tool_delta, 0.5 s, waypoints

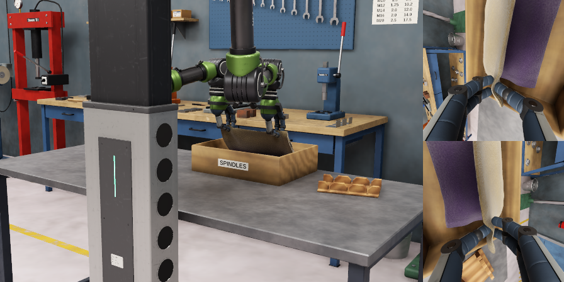R 241 295 1886, 34 82 46, 48 -57 66, 0, tips 0 -12 144, 12 5 147, -12 4 147. L 67 295 2012, 33 82 46, -48 57 -67, 1, tips 0 9 145, 12 -8 148, -12 -9 147. Base. Camera 458, 0 17 99, 100 0 0

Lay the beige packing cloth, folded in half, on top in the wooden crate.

R500451511512500500500t500518491i500484492m500483492 L500549511489500500499t500480490i500518491m500515493 B500500500
